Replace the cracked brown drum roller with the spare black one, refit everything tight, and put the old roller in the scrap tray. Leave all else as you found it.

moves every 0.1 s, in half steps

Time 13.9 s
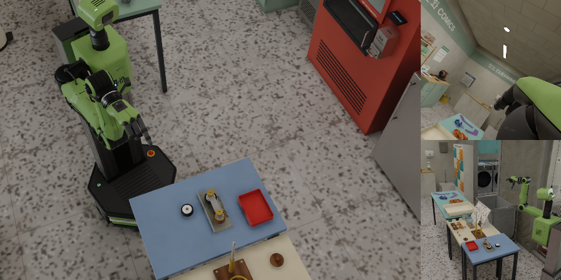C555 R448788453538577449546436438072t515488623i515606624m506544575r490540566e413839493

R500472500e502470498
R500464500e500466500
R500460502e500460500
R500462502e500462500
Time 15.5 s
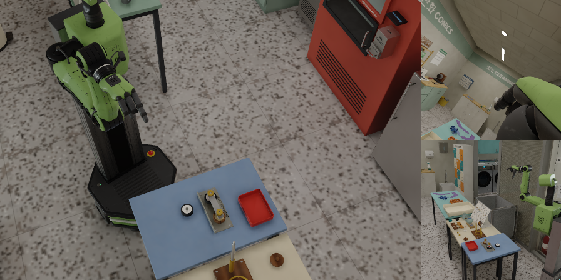C555 R448760452538577449546436438072t515488623i515606624m506544575r490540566e413811493

R500464502e500466500
R500464500e500464500
R500468500e502468498
R500474500e502474498
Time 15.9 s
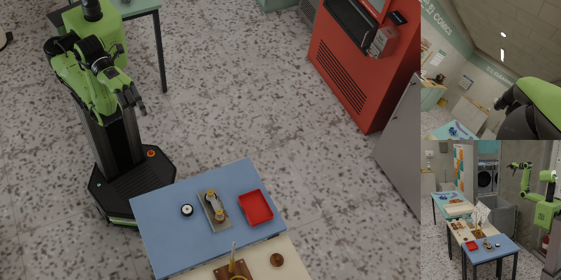C555 R448752453538577449546436438072t515488623i515606624m506544575r490540566e413804493

R500484500e502482498
hold
hold
hold
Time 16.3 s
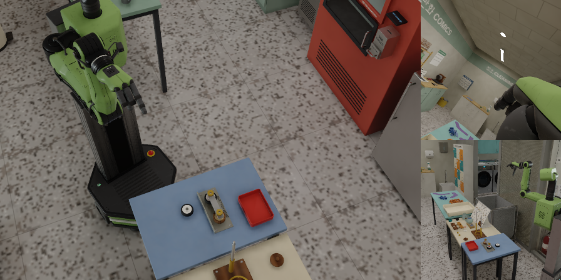C555 R448751453538577449546436438072t515488623i515606624m506544575r490540566e413802493

hold
hold
B501500502
B503500509
B505500520
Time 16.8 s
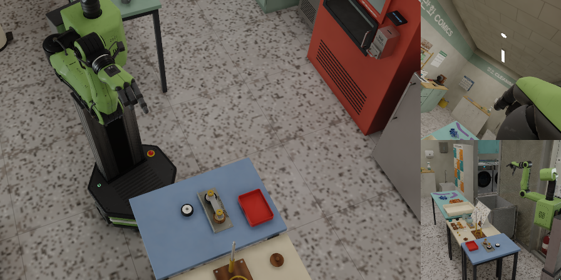C555 R450751453539577449547436439072t515488623i515606624m506544575r490540566e414802493

R506500499 B508500531
B511500541
B514501550
B516501559
